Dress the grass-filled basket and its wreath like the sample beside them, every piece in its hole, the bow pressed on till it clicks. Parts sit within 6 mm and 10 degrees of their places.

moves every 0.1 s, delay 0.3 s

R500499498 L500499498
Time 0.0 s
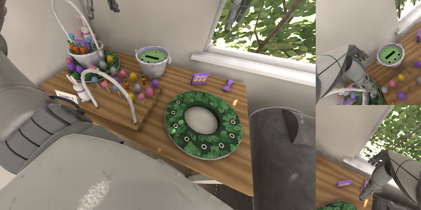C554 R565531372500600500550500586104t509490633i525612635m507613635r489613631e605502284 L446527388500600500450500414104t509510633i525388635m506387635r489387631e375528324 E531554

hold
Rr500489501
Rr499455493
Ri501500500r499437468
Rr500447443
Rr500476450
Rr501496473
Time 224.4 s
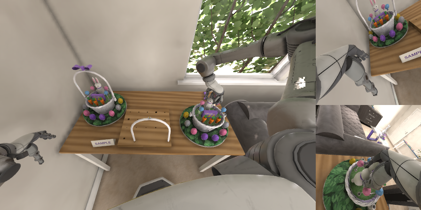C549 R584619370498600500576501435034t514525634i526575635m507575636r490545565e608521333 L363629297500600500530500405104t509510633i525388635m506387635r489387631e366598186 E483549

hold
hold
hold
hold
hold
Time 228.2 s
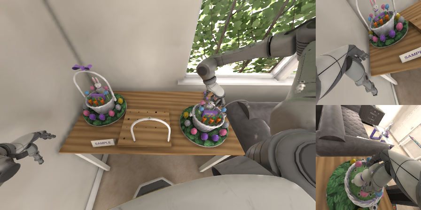C549 R583619368501599510576506436064t512511634i525590635m507591635r490544572e611519330 L363629297500600500530500405104t509510633i525388635m506387635r489387631e366598186 E483549

Rt502510500i500489500m500489500
Rt502510500i500495500m500495500
Rt501503500i500495500m500495500
Rt500499500i500499500m500498500
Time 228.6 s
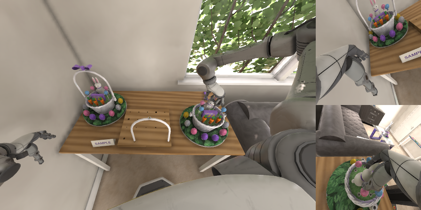C549 R583619368501599510576506436045t513519634i525580636m507581635r490544572e611519330 L363629297500600500530500405104t509510633i525388635m506387635r489387631e366598186 E483549

Rt500502499i500497500m500496499r500500498
Rt500504499m500498499r500500497
Rt501506499i500497499m500497499r500500497
Rr500500497
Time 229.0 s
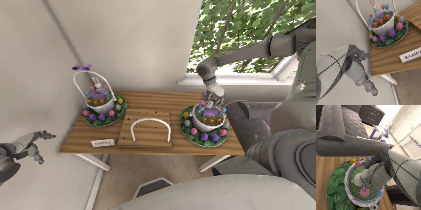C549 R583619368501599510576506436037t514522634i525575636m507576636r490544571e611519330 L363629297500600500530500405104t509510633i525388635m506387635r489387631e366598186 E483549

Rt500505499r500500497
Rt500505499
Rt500505499r500501498
R500499500
R501499503497500500500
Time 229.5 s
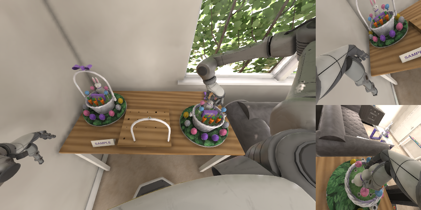C549 R583619368501599510576506436036t514523634i526574635m507576635r490544567e611519330 L363629297500600500530500405104t509510633i525388635m506387635r489387631e366598186 E483549

R501499506494500500500
R501499508492500501500
R501498508493500501500
R500499505496500501500
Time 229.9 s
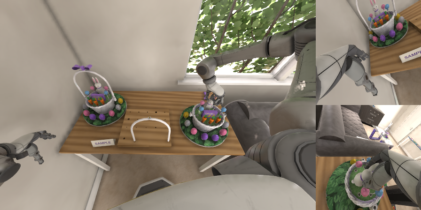C549 R584619369501600508576504436036t514523634i526574635m507576635r490545565e610519331 L363629297500600500530500405104t509510633i525388635m506387635r489387631e365598186 E483549

hold
R500499498
hold
hold
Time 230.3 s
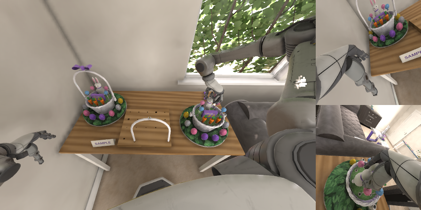C549 R584619371500600499576500435035t514523634i526574635m507576635r490545565e607521333 L363629297500600500530500405104t509510633i525388635m506387635r489387631e366598186 E483549

hold
Rt500503500i500499500m500498500
R500500499t500500499i500499500m500499500
Rt500499500i500501500m500501500
Ri500501500
Rt500499500i500502500m500502500
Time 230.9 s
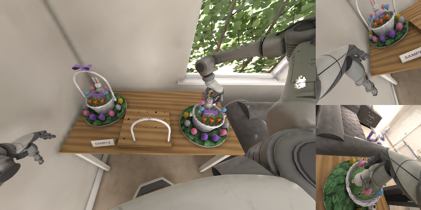C549 R584619371500600499576500435036t514523634i526574635m507576636r490545565e607521333 L363629297500600500530500405104t509510633i525388635m506387635r489387631e366598186 E483549

R501497499t500499500i500502500m500502500
R501487499t499495500i500505500m500505500
R500476499t499493500i500510500m500509500r500499503
R500467499t498490500i500512500m500511500r500499505
R500462499i500510500e502483493
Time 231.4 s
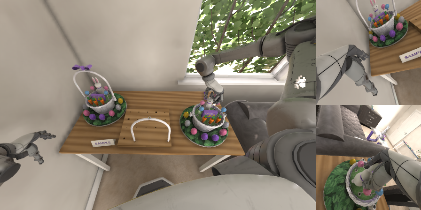C549 R584617371500600500576500436042t514520634i526578635m507579636r490545565e608521333 L363629297500600500530500405104t509510633i525388635m506387635r489387631e366598186 E483549

R500462499t499496500r500500503
R500466499t500499500m500502500
R500479499
R501492499
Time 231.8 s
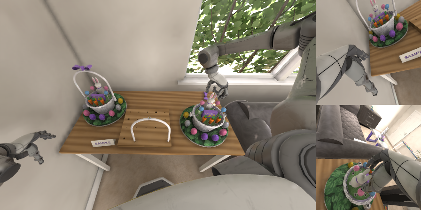C549 R584603371500600500576500435063t512511634i526590635m507590636r490544570e610514329 L363630297500600500530500405104t509510633i525388635m506387635r489387631e366598186 E483549

hold
Rr500500501
R500499499
hold
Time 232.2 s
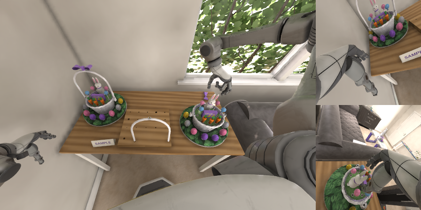C549 R584598371500600500576500436064t512511634i526591635m507591636r490544571e611512328 L363630297500600500530500405104t509510633i525388635m506387635r489387631e366598186 E483549

R501500498
R504508493501500501500
R506517488503500502500
R506524488505500502500
R504528492505500502500
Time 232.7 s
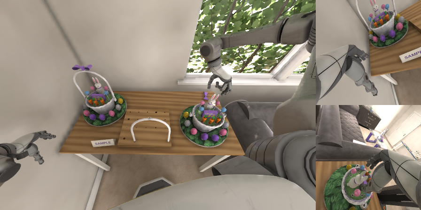C549 R584598371500600500576500436064t512511634i526591635m507591636r490544572e611512328 L363630297500600500530500405104t509510633i525388635m506387635r489387631e366598186 E483549

R501530497504500502500
R499529501503500502500
R499526502
R500522501e494508508
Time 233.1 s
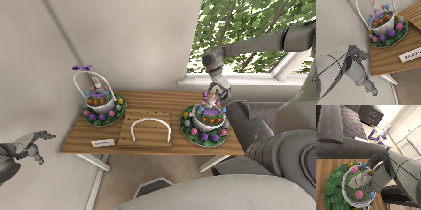C548 R585609368497600506576506436064t512511634i526591635m507591636r490544572e614515326 L363629297500600500530500405104t509510633i525388635m506387635r489387631e365598186 E483549

R500513499e494503506
hold
hold
hold
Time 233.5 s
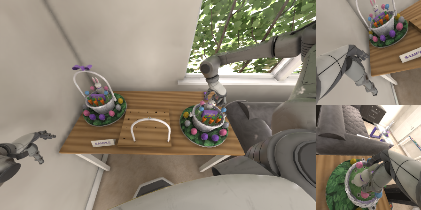C549 R585619368496600508576508436064t512511634i526591635m507591636r490544572e613519328 L363629297500600500530500405104t509510633i525388635m506387635r489387631e366598186 E483549

Rt500502500i500498500m500498500
Rt501505500i500495500m500494500
Rt501509500i500491500m500491500
Rt502510500i500490500m500490500
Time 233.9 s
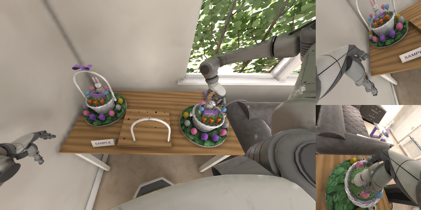C549 R585619368496600508576508436064t512511634i526591635m507591636r490544572e612519329 L363629297500600500530500405104t509510633i525388635m506387635r489387631e366598186 E483549

Rt502511500i500489500m500489500
Rt502509500i500495500m500494500
Rt500502500i500495500m500494500
Rt500499500i500499500m500498499
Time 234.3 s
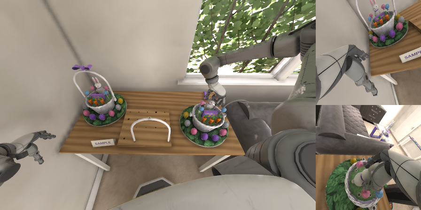C549 R585619368496600508576508436044t514520634i526581635m507580636r490544572e612519329 L363629297500600500530500405104t509510633i525388635m506387635r489387631e366598186 E483549

Rt500501500i499498500m500497499r500500497
Rt500505499i499497500m500497499
Rt501506499r500500497
Rr500500497
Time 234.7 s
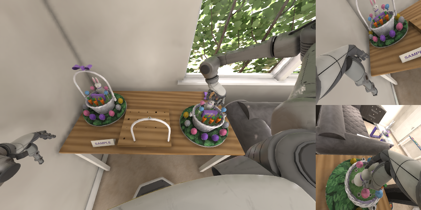C549 R585619368496600508576508436037t514523634i526575635m507575636r490544572e612519329 L363629297500600500530500405104t509510633i525388635m506387635r489387631e366598186 E483549

Rt500505499m500497499
Rt500505499r500501498
R499498501499500499500t500505499r499501498
R497498503497501498500
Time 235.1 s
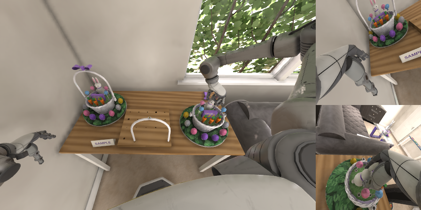C549 R585619368496600508576508436035t514524634i525575636m507575636r490544567e612519329 L363629297500600500530500405104t509510633i525388635m506387635r489387631e366598186 E483549

R496498504496501497500
R496498503496501497500
hold
R500499498
